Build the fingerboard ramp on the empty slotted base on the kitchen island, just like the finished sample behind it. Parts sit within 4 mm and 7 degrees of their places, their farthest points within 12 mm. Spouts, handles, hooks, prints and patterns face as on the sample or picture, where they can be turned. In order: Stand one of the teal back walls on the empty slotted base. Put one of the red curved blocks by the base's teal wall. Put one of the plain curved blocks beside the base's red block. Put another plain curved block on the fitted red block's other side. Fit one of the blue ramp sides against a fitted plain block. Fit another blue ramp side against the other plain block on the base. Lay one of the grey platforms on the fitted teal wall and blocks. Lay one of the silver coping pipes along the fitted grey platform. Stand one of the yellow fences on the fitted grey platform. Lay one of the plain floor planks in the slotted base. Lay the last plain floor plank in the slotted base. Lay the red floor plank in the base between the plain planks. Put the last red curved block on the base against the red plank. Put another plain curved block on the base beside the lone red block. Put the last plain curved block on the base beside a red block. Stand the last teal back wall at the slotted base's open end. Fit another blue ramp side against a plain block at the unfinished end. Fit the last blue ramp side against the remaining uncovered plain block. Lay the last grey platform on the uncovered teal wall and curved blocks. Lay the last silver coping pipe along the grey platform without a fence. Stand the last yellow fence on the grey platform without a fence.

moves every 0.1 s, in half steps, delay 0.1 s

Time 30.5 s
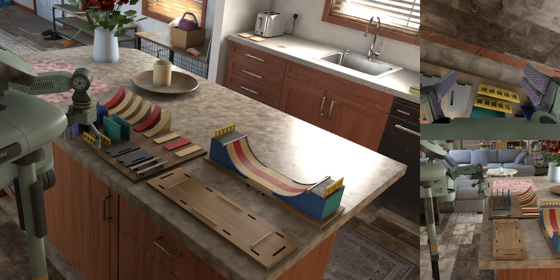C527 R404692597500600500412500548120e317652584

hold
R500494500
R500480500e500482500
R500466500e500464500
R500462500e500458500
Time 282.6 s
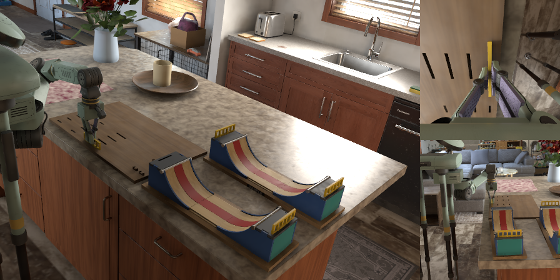C527 R407697616500600500429500430005e342657675

R503466500500500500500
R505444496500502500500
R510436493500506500500
R523448483500514500500
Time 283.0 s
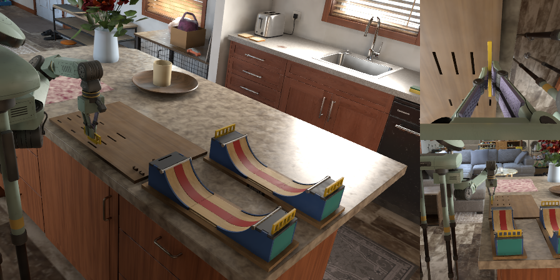C527 R407690616500600500428500430005e343654674

R537468473500522500500
R554482463500530500500
R564484456500538500500
R569484452500542500500
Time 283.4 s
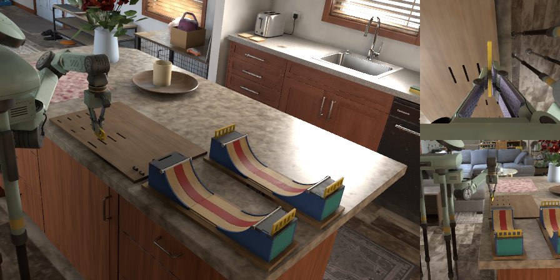C527 R416682610500600500417500444005e355648673

R569482449499542498500
R571482451499542498500
R569482452499540498500
R567484453499540498500
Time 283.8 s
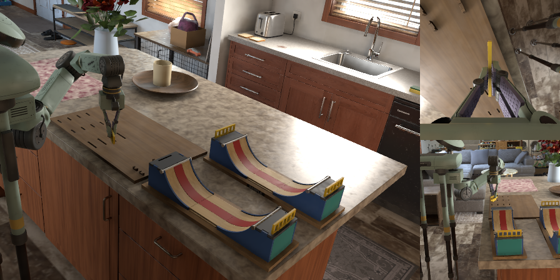C527 R430678599499600500404499471005e376644668

R569484452500540497500
R569484452500540497500
R569482452499540498500
R569482452500542500500
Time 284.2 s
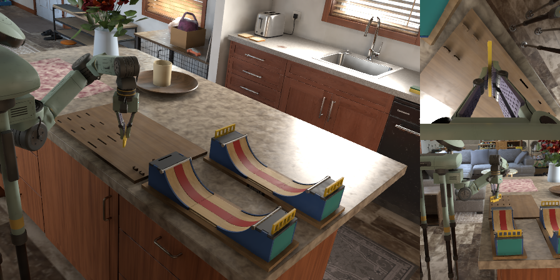C527 R445675589500600500400500500005e394643660

R568482450499542498500
R569482449500542497500
R569482452500540497500
R567484453499540498500
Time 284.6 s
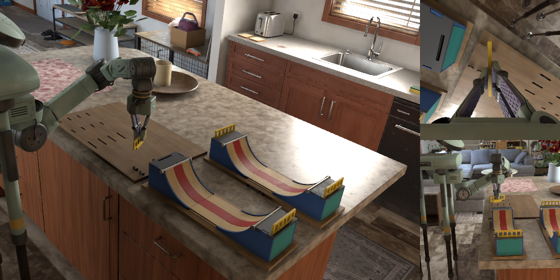C527 R459671579499600500404499530005e409643649

R567484453499540498500
R567484453499540498500
R566484454502538499500
R556490461500532497500
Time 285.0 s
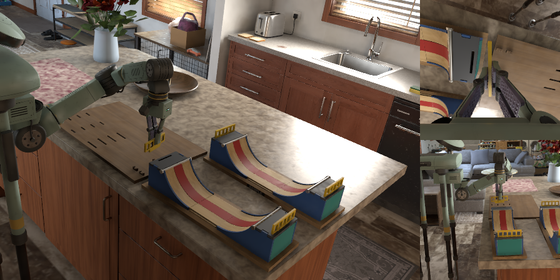C527 R473668569499600500417499556005e421643636

R542500472500524497500
R524514485499514498500
R512526493500508500500
R504522499
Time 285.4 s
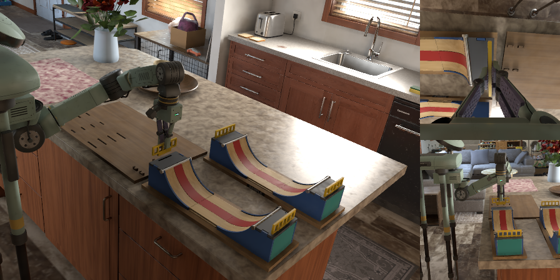C527 R480669564500600500426500567005e428644627

hold
hold
hold
R503506500
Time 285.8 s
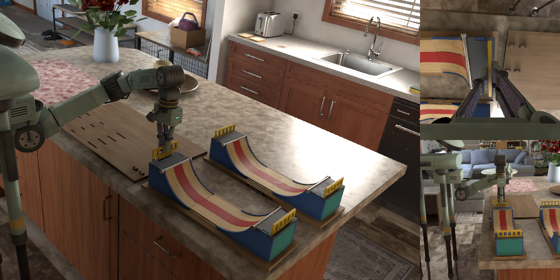C527 R481671564500600500427500568005e428645627

R504512502
R502516503
R500516503
R501510502
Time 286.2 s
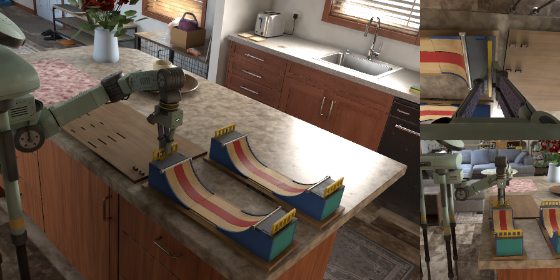C527 R481673564500600500427500568005e428646628

hold
hold
R500504500
R500506500
R500512500
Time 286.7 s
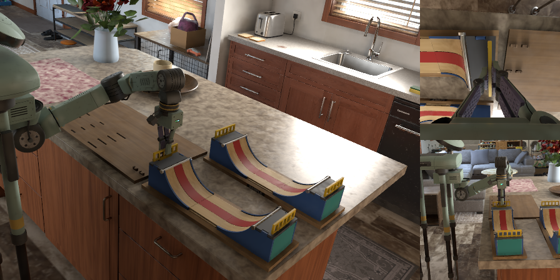C527 R481673564500600500427500568005e428647628

R500520500498500501500
R501526502
R501526502
R501528502
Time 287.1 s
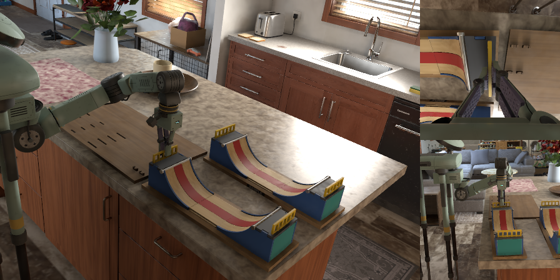C527 R481675564500600499427501568005e428648629

R503528500501500502500
R504522502
R504516502
R503510500
R501504502500500500511
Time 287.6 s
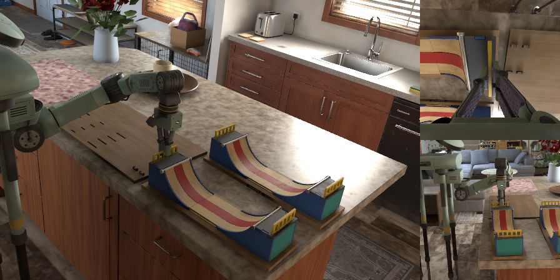C527 R481675564500600500427501568005e428648629

R501502502
hold
hold
hold
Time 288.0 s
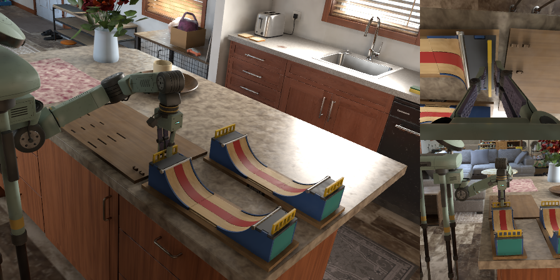C527 R481675564500600500427500568017e428648630

hold
R500486500
R500470500
R497450500
R492442506501500502540
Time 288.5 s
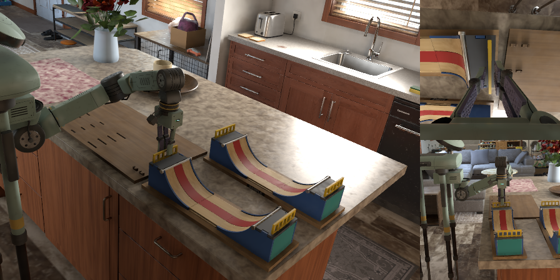C527 R481672564500600500427501568017e428646629

R477450522500500500540
R458472541500500500540
R438486558500500500540
R426494569501500502540
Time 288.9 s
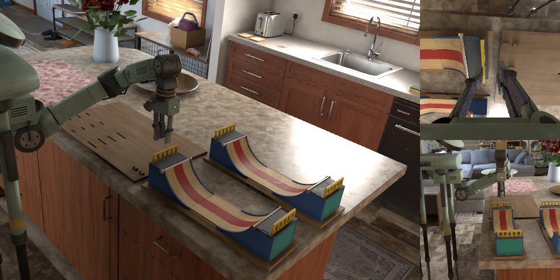C527 R477663568500600500427501568032e424642631

R418496575501500502540e438502581
R418496575501500502540e430498576
R423496571501500502540e426498569
R432498562500500503540e431500558
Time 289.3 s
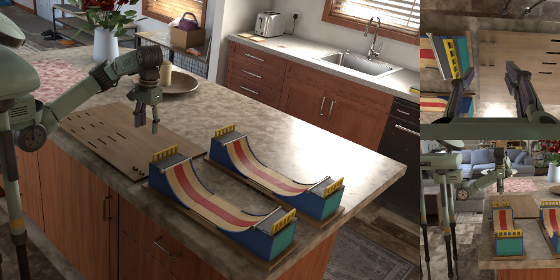C527 R461661583501600500427501568067e412642647

R450498547500500503540e448500541
R466498532501500502535e465500526
R483500515501500502500e483498510
hold
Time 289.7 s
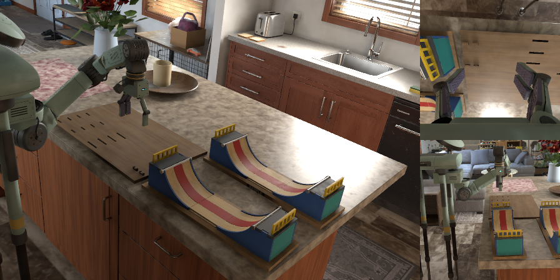C527 R450661593501600500427501568103e400642656

hold
R500500500
hold
hold
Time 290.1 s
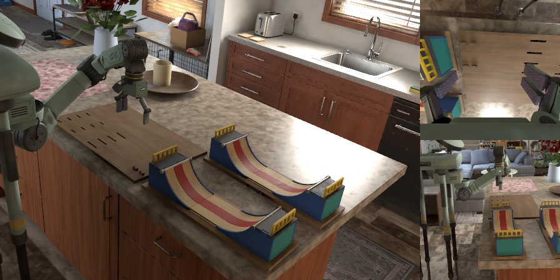C527 R449661594500600500427500568120e400642656

hold
hold
hold
hold
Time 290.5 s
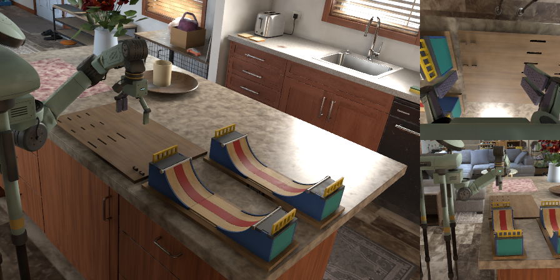C527 R449661594500600500427500568120e400642656

hold
hold
hold
hold
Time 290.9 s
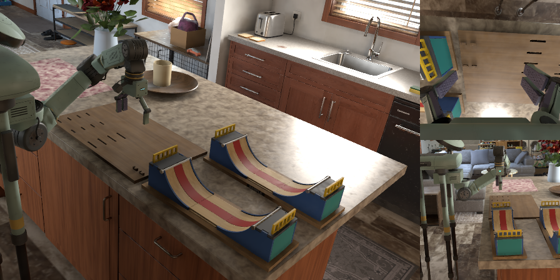C527 R449661594500600500427500568120e400642656

done
